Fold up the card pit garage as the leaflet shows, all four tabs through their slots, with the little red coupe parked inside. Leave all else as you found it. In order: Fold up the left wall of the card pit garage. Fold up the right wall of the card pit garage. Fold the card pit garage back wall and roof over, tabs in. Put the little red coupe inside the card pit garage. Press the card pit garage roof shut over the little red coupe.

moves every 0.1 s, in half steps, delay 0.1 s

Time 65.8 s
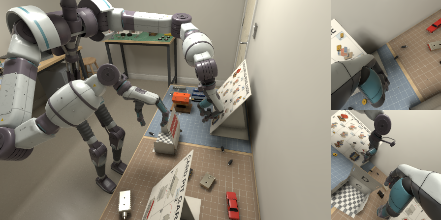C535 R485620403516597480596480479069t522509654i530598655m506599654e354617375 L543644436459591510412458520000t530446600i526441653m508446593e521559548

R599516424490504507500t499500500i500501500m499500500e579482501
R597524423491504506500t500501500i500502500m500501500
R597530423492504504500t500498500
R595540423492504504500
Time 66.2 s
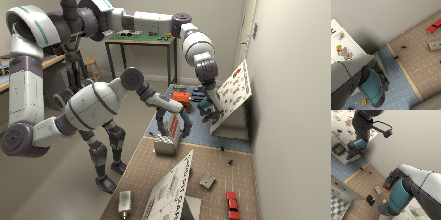C535 R506621387509596474596485478061t521516653i530597654m506598654e372614376 L543644436459591509412458520000t530446600i526441653m508446593e521559548

R593542422491504506500
R590544420489504504500
R589548421490506503500e568484519
R586554422490506503500e569482521
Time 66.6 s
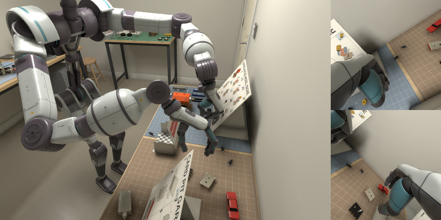C535 R525629371503595469596489476062t522517653i530599654m506599654e388611380 L543644436459591510412458520000t530446600i526441653m508446593e521559548

R582554424490504503500
R571548431492504501500
R559540444493504500500
R543530460493502500500
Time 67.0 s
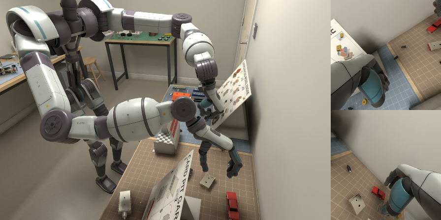C535 R541639355499593464596491472062t522517653i530599654m506599654e404606385 L543644436459591509412458520000t530446600i526441653m508446593e521559548

R528522473
R515512484
R506508492497500498500
hold
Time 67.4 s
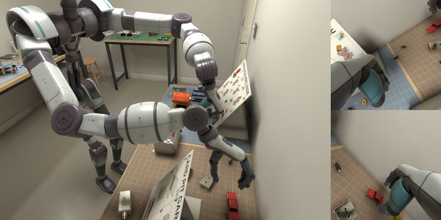C535 R548643349498593462595491472062t522517653i530599654m506599654e411604389 L543644436459591509412458520000t530446600i526441653m508446593e521559548

hold
hold
hold
hold
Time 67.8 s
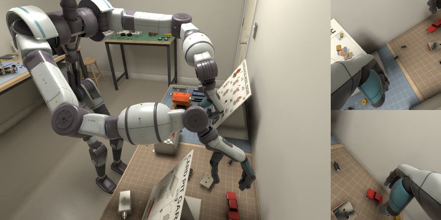C535 R548643348498592461595490472062t522517653i530599654m506599654e411604389 L543644436459591509412458520000t530446600i526441653m508446593e521559548

hold
hold
L499498502
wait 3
R512526484
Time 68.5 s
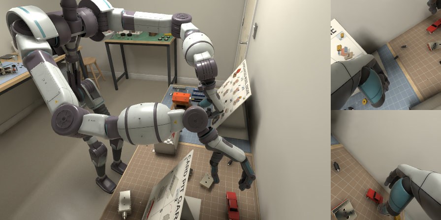C535 R548643348498592461595490472062t522517653i530599654m506599654e411604389 L543644436459591509412458520000t530446600i526441653m508446593e521559548

R524550468
R528568463
R524566471 L503502500
R513562482
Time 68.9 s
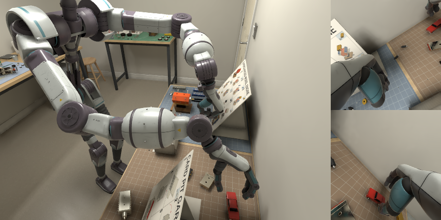C535 R552652343498592461595490472062t522517653i530599654m506599654e416603392 L542644436459591510412458520000t530446600i526441653m508446593e521559548

R505552494
R500540500
R499528502
R500514500
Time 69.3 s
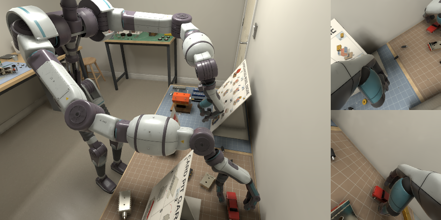C535 R554663341498592461595490472062t522517653i530599654m506599654e419605396 L543644436459591509412458520000t530446600i526441653m508446593e521559548

R500506500500502500500
R498502499
hold
hold
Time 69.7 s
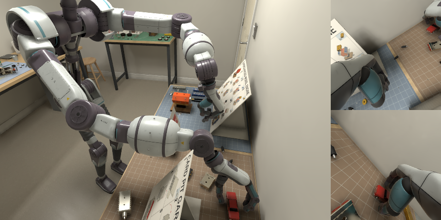C535 R554665341498592461595490471061t521517653i530599654m506599654e420605397 L543644436459591509412458520000t530446600i526441653m508446593e521559548

hold
R501502498
R501504498
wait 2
Rt500504500i500497500m500497500
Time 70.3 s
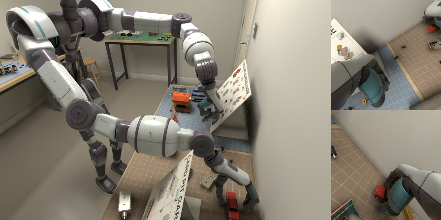C535 R554665341498592461595490471061t521517653i530599654m506599654e420605397 L543644436459591509412458520000t530446600i526441653m508446593e521559548

Rt500506500i500495500m500495500
hold
Ri500495500m500496500
Rt501504500i500496500m500496500
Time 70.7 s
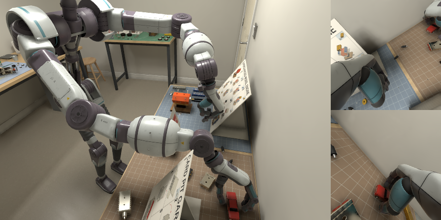C535 R554665341497592461595490471054t520520653i530594654m506594654e420605397 L543644436459591509412458520000t530446600i526441653m508446593e521559548

Rt501504500i500496500m500496500
Rt501504500i500496500m500496500
Rt501505500i500496500m500496500
Rt501505500i500496500m500496500
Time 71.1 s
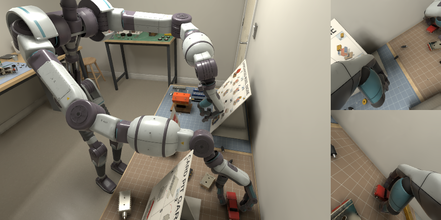C535 R554665341497592461595490471047t520522653i530589654m506589654e420605397 L543644436459591509412458520000t530446600i526441653m508446593e521559548

Rt501505500i500496500m500496500
Rt501505500i500496500m500496500
Rt501505500i500496500m500496500
Rt501506500i500496500m500496500
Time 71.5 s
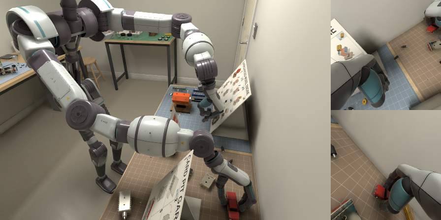C535 R554665341498592461595490471038t520526653i530584654m506584654e420605397 L543644436459591509412458520000t530446600i526441653m508446593e521559548

Rt501506500i500496500m500496500
Rt501501500i500496500m500501500
Ri500496500
Rt501506499i500499500m500498500
Rt502513498i500495499m500495499
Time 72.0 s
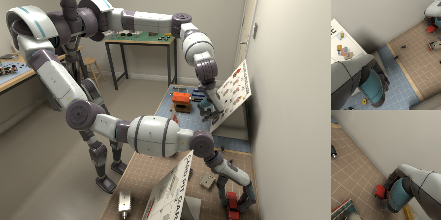C535 R554665341498592461595490471034t520527654i530579655m506584654e420605397 L543644436459591509412458520000t530446600i526441653m508446593e521559548

Rt503520496i500491497m500493498
Rt503522495i500489496
Ri500488496m500492497
Rt502521495
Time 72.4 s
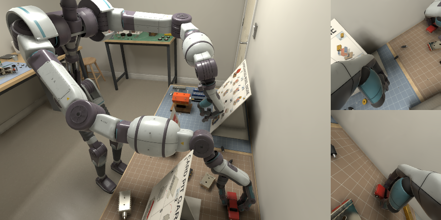C535 R554665341498592461595490471030t521530653i530579654m506583654e420605397 L543644436459591509412458520000t530446600i526441653m508446593e521559548

hold
hold
R498454519e481496478
R492408541e466494465
R475390564
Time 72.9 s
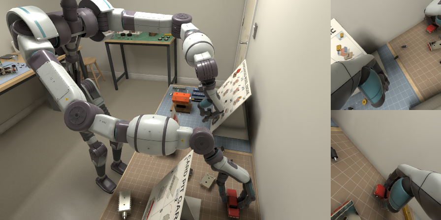C535 R554660344498592461595490471030t521530653i530579654m506582654e419605396 L543645436459591510412458520000t530446600i526441653m508446593e521559548

R455408581
R443426593502498501500
R439430595
R435434591e450512477
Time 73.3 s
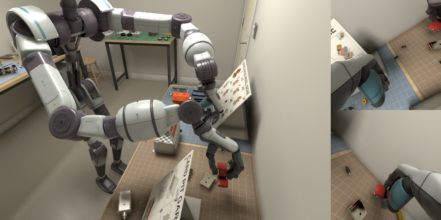C535 R544641360499592461595489472030t521530653i530579654m506582654e407608389 L543644436459591509412458520000t530446600i526441653m508446593e521559548

R427434588503500502500e452508477
R421434583503498502500e454506478
R413436580e456504479
R409438575502498504500e458502479
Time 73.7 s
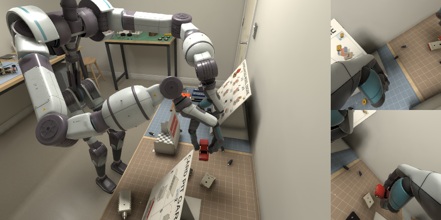C535 R529628378500592461596488473030t521530653i530579654m506582654e397611384 L543644436459591509412458520000t530446600i526441653m508446593e521559548

R407438571e461498478
R404442568501498506500
R401446569
R401460576499498504500
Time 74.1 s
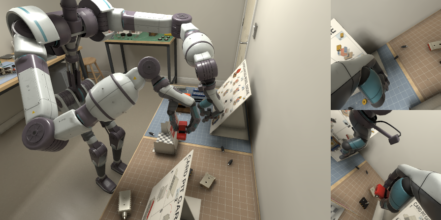C535 R509615392500592461596489475030t521530653i530579654m506582654e387611379 L543644436459591509412458520000t530446600i526441653m508446593e521559548

R403478583
R411512589e471522506
R426544589e472532514
R447576585
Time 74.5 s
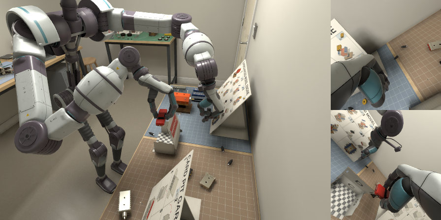C535 R490614409500592461596489476030t521530653i530579654m506582654e380614378 L543644436459591509412458520000t530446600i526441653m508446593e521559548

R461592578
R474590565500502500500
R481576553500502500500
R487556538
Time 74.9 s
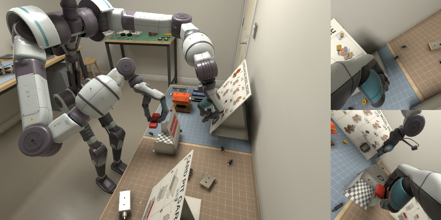C535 R483631424500592461596489475030t521530653i530579654m506582654e374624385 L543644436459591509412458520000t530446600i526441653m508446593e521559548

R491538526e492514511
R495520514t501519496i499489497m500493498
R498510506t500515497i500492498m500494499
hold
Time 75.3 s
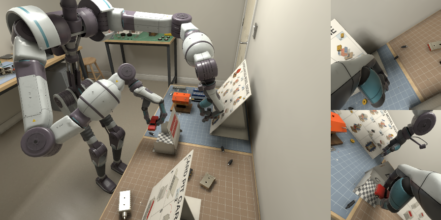C535 R481638428499592461596490475030t521530653i530579654m506582654e372628388 L543644436459591509412458520000t530446600i526441653m508446593e521559548

hold
Rm500494498
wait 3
R500498500
hold
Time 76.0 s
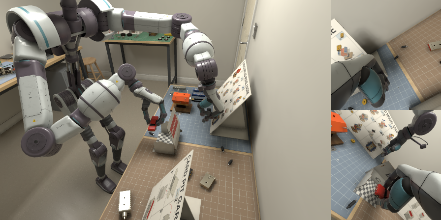C535 R481639429499592461596490475030t521530653i530579655m506582655e372629388 L543644436459591509412458520000t530446600i526441653m508446593e521559548

hold
hold
R513534500
R525568496
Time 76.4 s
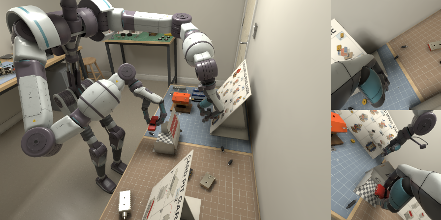C535 R481639429499592461596490475030t521530653i530579654m506582655e372629388 L543644436459591509412458520000t530446600i526441653m508446593e521559548

R531588496500502500500i499491497e488522516
R530584493t500517496i499489497m501493497e489518514
R528574493t500519496i499488497m501492497e490516513
R522560494t500520495i500488496e492512511
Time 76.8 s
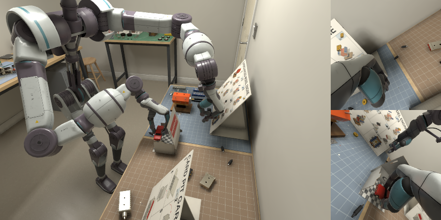C535 R487655427498592461596491474030t521530653i529579654m506582655e370632391 L543644436459591509412458520000t530446600i526441653m508446593e521559548

R512546497e491510508
R506534499e491508506
R502518501
Rt500515497i500492498m500494498
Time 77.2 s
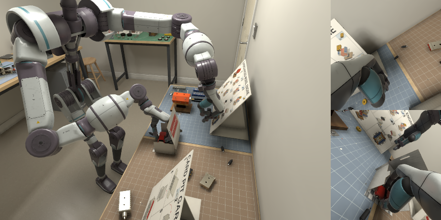C535 R490664427499592461596490474030t520530653i530579654m506582655e369635393 L543644436459591510412458520000t530446600i526441653m508446593e521559548

hold
R500500500
hold
R501502498
R500504500
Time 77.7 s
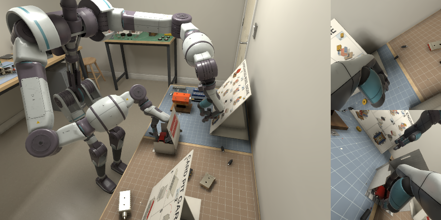C535 R490664427499592461596490474030t520530653i530579654m506582655e369635393 L543644436459591509412458520000t530446600i526441653m508446593e521559548

R500504500
hold
Rt501517496i499491497
Rt501519496i499489497m500493497
Rt501515497i500492498m500494498
Rt500505499i500497499m500498499
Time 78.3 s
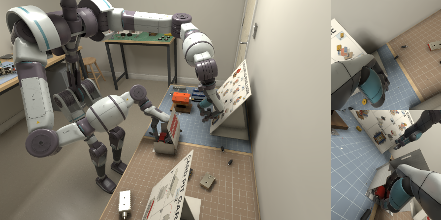C535 R490665427499592461596490474030t520530653i529579654m506582654e369635393 L543644436459591509412458520000t530446600i526441653m508446593e521559548

Rt500499500i501500500m500500501
Ri500501500m500501500
Rt500499500
Rt500499500i500501500m500501500
Rt500497500i500503500m500503500
Rt501493500i500510500m500507500
Rt502493500
Rt503493500
